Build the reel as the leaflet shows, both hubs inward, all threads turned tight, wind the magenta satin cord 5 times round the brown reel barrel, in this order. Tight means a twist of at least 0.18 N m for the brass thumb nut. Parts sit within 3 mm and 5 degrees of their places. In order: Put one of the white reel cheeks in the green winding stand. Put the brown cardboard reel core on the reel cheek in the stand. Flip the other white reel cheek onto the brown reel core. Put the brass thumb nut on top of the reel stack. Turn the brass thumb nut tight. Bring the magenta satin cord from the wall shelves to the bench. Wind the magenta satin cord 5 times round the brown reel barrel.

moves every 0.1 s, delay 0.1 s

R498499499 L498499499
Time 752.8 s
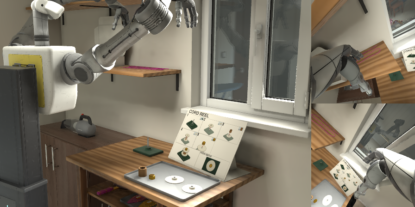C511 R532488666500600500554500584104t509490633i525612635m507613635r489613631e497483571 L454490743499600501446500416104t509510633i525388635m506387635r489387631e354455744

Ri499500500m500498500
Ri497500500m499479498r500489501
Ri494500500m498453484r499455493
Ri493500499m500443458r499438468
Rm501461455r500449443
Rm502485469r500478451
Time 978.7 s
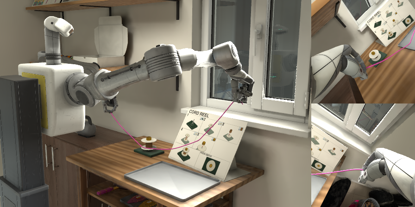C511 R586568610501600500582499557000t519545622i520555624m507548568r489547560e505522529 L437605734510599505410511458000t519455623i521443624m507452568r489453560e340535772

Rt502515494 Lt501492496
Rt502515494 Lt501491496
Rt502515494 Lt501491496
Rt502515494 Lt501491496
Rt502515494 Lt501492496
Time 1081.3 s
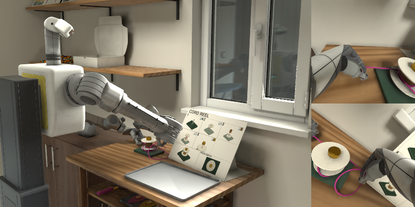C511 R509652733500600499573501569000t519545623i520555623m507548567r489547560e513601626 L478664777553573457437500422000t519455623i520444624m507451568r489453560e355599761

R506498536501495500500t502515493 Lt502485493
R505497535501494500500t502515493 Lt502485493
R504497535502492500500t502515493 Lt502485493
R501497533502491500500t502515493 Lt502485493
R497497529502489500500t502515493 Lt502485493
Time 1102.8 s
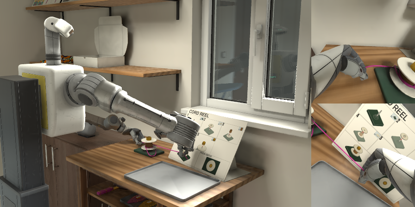C511 R535650681500600500566501575000t519545622i520555623m507548567r489547560e525588573 L478664776552574457437500422000t519455623i520444624m507451568r489453560e356599761

Rt502515494 L502485498506500507500t502485493e519452523
Rt502515493 L502480499509501510500t502485493e525441524
Rt502514493 L503476500510501512500t502485493e523452516
Rt502514493 L505474499511501513500t502485493
R499499499t502514494 L508474498511502513500t502485493
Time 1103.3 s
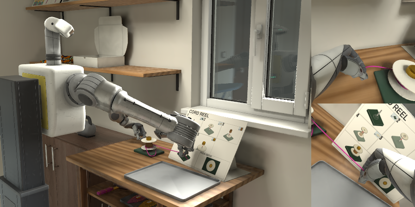C511 R535650681500600500566501575000t519545622i520555623m507548567r489547560e525588573 L480654777538587469436501423000t519455623i520444624m507451568r489453560e365575771

Rt502515494 L511475497511503513500t502485493
Rt502515494 L514479496510504513500t502485493
Rt502515493 L516482496508504511500t502485493
Rt502515493 L518485497507503509500t502485493
Rt502515493 L520487497507502507500t502485493
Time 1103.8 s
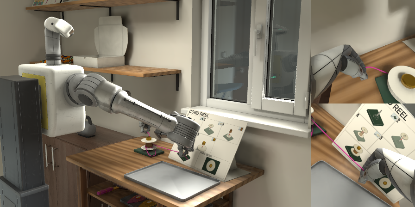C511 R535650681500600500566501575000t519545622i520555623m507548567r489547560e525588573 L486645777520596481432500427000t519455623i520444624m507451568r489453560e375567771

Rt502514494 L521489497507502507500t502485493
Rt502514494 L522492497506502506500t502485493
Rt502515493 L522494496506502505500t502485493
Rt502515493 L519495496505502505500t502485493
Rt502515493 L514496497504501504500t502485493
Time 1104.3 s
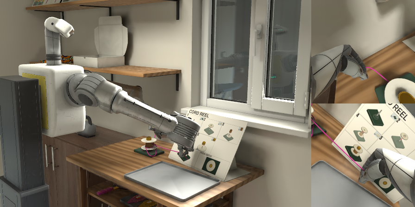C511 R535650681500600500566501575000t519545622i520555623m507548567r489547560e525588573 L498642776508599492429500429000t519455623i520444624m507451568r489453560e391563768

Rt502514494 L506497498t502485493
Rt502514494 L500498499t502485493
Rt502515494 Lt502485493
Rt502515493 Lt502485493
Rt502515493 Lt502485493
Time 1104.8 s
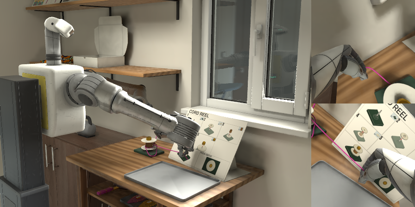C511 R535650681500600500566500575000t519545623i520555623m507548567r489547560e525588573 L500641775505600494429500430000t519455623i520444624m507451568r489453560e396562766

R501499496t502515493 Lt502485493
R504499489t502514494 Lt502485493
R506499484t502514494 Lt502485493
R507499483t502515494 Lt502485493
R505499487t502515493 Lt502485493
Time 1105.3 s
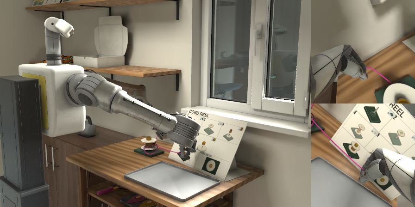C511 R538650675500600500566500575000t519545623i520555623m507548567r489547560e524586568 L500641775505600494429500430000t519455623i520444624m507451568r489453560e396562766

R502499493t502515493 Lt502485493
Rt502515493 Lt502485493
R499499500t502514494 Lt502485493
Rt502514494 Lt502485493
Rt502515494 Lt502485493
Rt502515493 Lt502485493
Rt502515493 Lt502485493
Rt502515493 Lt502485493
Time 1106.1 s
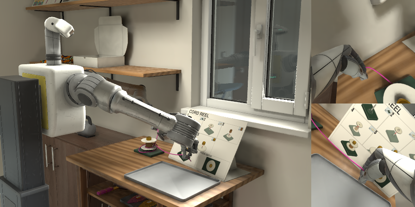C511 R539650674499600500566500575000t519545622i520555623m507548567r489547560e524585566 L500641775505600494429500430000t519455623i520444624m507451568r489453560e396562766

Rt502514494 Lt502485493e499508499
Rt502514494 L499500499t502485493e496518498
Rt502515494 Lt502485493e494526497
Rt502515493 Lt502485493e495531495
Rt502515493 Lt502485493e494531494
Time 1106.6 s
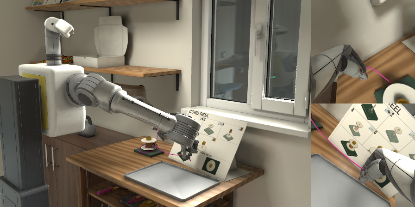C511 R539650674499600500566501575000t519545623i520555623m507548567r489547560e524585566 L501641775505600494429499430000t519455623i520444624m507451568r489453560e394571765

Rt502515493 Lt502485493e496531492
Rt502514494 Lt502485493e498531490
Rt502514494 Lt502485493e499525491
Rt502515494 Lt502485493
Rt502515493 Lt502485493
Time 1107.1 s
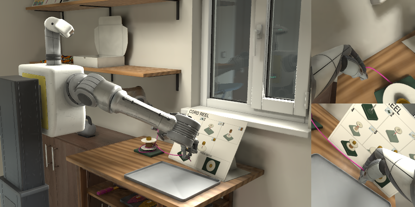C511 R539650674499600500566501575000t519545623i520555623m507548567r489547560e524585566 L501641775505600494429499430000t519455623i520444624m507451568r489453560e391583762

Rt502515493 Lt502485493
Rt502515493 Lt502485493
Rt502514494 Lt502485493
Rt502514494 L503498498t502485493
Rt502515494 L511498496500499500500t502485493
Rt502515493 L518497493500498499500t502485493
Rt502515493 L521497490500497499500t502485493
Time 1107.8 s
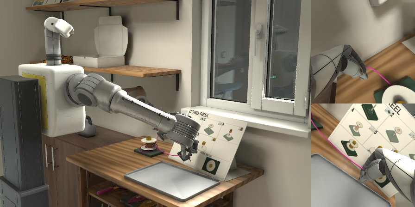C511 R539650674500600500566500575000t519545623i520555623m507548567r489547560e524585566 L503641775505600494429500429000t519455623i520444624m507451568r489453560e394583761

Rt502515493 L520496487500497499500t502485493
Rt502514494 L518496485500497500500t502485493
Rt502514494 L517496484500497500500t502485493
Rt502515494 L516497482500497499500t502485493e521502486
Rt502515493 L514497482500497499500t502485493
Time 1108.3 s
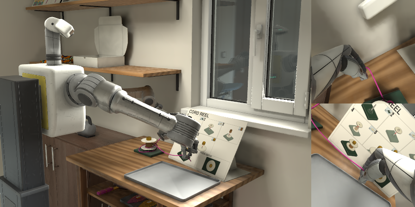C511 R539650674499600500566500575000t519545622i520555623m507548567r489547560e524585566 L514639768506600494433500425000t519455623i520444624m507451568r489453560e406582755

Rt502515493 L511497483500497499500t502485493
Rt502515493 L507497488500498499500t502485493
Rt502514494 Lt502485493
Rt502514494 L499499499t502485493
Rt502515494 Lt502485493
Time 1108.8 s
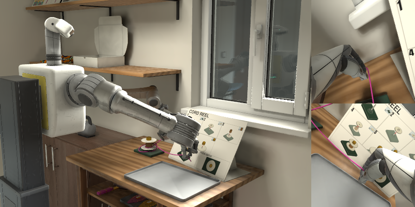C511 R539650674499600500566500575000t519545622i520555623m507548567r489547560e524585566 L520639761508600494436500423000t519455623i520444624m507451568r489453560e411582751

Rt502515493 Lt502485493
Rt502515493 Lt502485493
Rt502515493 Lt502485493
Rt502514494 L498498500t502485493
Rt502514494 L497498501t502485493
Rt502515494 Lt502485493
Rt502515493 L498499500t502485493
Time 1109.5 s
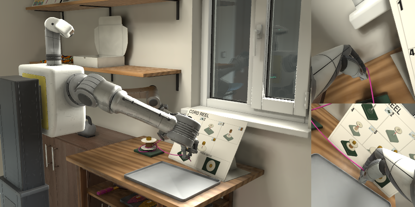C511 R539650674499600500566500575000t519545623i520555623m507548567r489547560e524585566 L520639761508600494436500423000t519455623i520444624m507451568r489453560e411582751

Rt502515493 Lt502485493
Rt502515493 Lt502485493
R501499496t502514494 Lt502485493
R504499491t502514494 Lt502485493
R505498488t502515494 Lt502485493
R505498488t502515493 Lt502485493
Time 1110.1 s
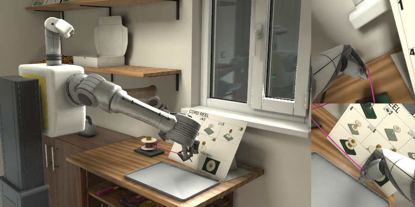C511 R541650671499600500566501575000t519545623i520555623m507548567r489547560e524585564 L520639761508599494436500423000t519455623i520444624m507451568r489453560e411582751

R505499489t502515493 Lt502485493
R506499489t502515493 Lt502485493
R505499489t502514494 Lt502485493
R504499490t502514494 Lt502485493
R502499494t502515494 Lt502485493
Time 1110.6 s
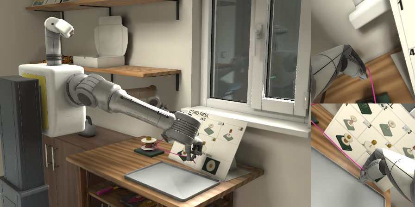C511 R544650665500600500566500575000t519545622i520555623m507548567r489547560e523582559 L520639761508599494436500423000t519455623i520444624m507451568r489453560e411582751

R500499498t502515493e501498502 Lt502485493
Rt502515493e502497503 Lt502485493
Rt502514493 Lt502485493
Rt502514494 Lt502485493
Rt502515494 Lt502485493
Rt502515494 Lt502485493
Rt502515493 Lt502485493
R498499501t502514493 Lt502485493
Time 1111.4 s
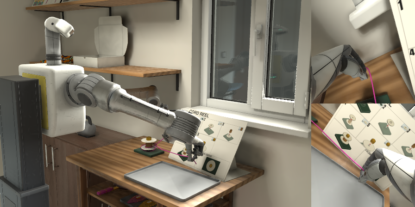C511 R545650664499600500566500575000t519545623i520555623m507548567r489547560e523580558 L520639761508600494436500423000t519455623i520444624m507451568r489453560e411582751

Rt502514493 Lt502485493
Rt502515494 Lt502485493
Rt502515494 Lt502485493
Rt502515494 Lt502485493
R499498498t502515493 Lt502485493
R500498497t502514493 Lt502485493
R501499496t502514493 Lt502485493
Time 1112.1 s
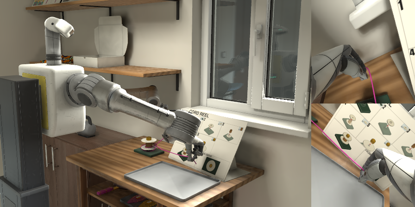C511 R545650664499600500566500575000t519545622i520555623m507548567r489547560e523580558 L520639761508600494436500423000t519455623i520444624m507451568r489453560e411582751

R502499495t502515494 Lt502485493
R502499495t502515494 Lt502485493
R501499495t502515494 Lt502485493
R500499496t502515493 Lt502485493
Rt502514493 Lt502485493
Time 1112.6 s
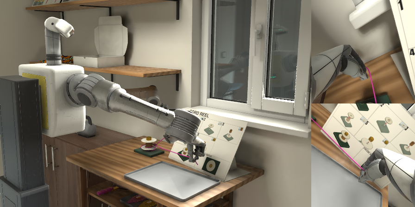C511 R546650661499600500566501575000t519545623i520555623m507548567r489547560e523579556 L520639761508600494436500423000t519455623i520444624m507451568r489453560e411582751

Rt502514493 Lt502485493
Rt502515494 Lt502485493
Rt502515494 Lt502485493
R497499503t502515494 L495501503t502485493
R495499507t502515493 L488504510499502499500t502485493
R493500511t502514493 L483507516499503499500t502485493
R491500513t502514493 L480508518499503499500t502485493
